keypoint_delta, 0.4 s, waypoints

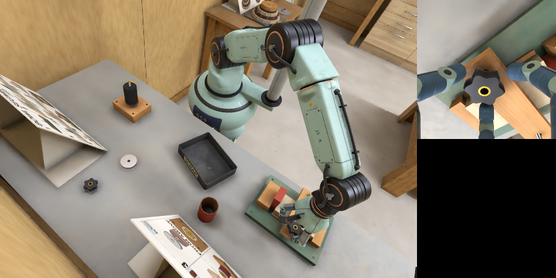R 364 672 236, 0 100 1, 25 -1 97, 50, tips 0 -33 146, 29 16 146, -29 17 146. Base. Camera 1609, 12 77 62, 99 -16 0

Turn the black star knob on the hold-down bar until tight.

R501500501501500515496501481t500511500i490496500m510494500 B500500500
